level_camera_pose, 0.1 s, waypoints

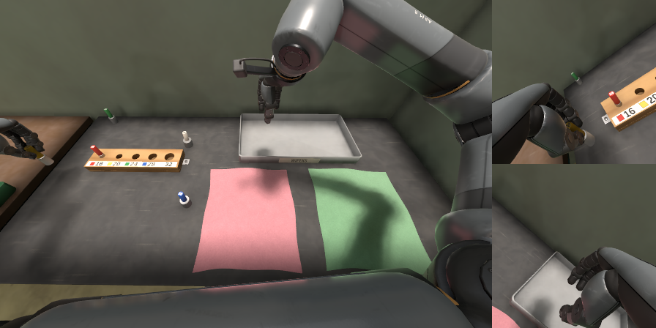R 54 271 378, 0 100 0, -8 0 100, 34, tips 17 21 124, 26 72 125, 6 72 125, -15 73 121. L -580 347 308, 0 100 8, 7 8 -99, 6, tips 17 -36 123, 24 -58 124, 6 -58 125, -13 -52 121. Base. Camera 1283, 0 80 61, 100 0 0
R513568345500600500492500600034t500500500i500500500m500500500r500500500 L355587327500600508507508401006t500500500i500500500m500500500r500500500 B500500500

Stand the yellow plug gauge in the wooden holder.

Rt499500500m500500499 L375587337500600507507507400000t501485495i499508497m500507497r500499500
